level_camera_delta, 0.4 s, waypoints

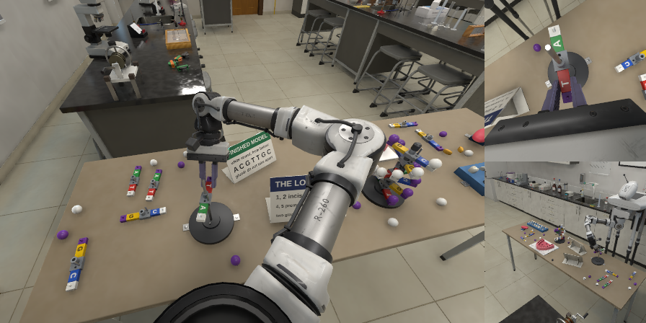R -99 494 391, -4 88 -48, -100 1 10, 20. Base. Head -13 46. Camera 655, 0 72 70, 100 0 0

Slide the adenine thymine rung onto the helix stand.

R500585500500500500480 B499500500 E505500
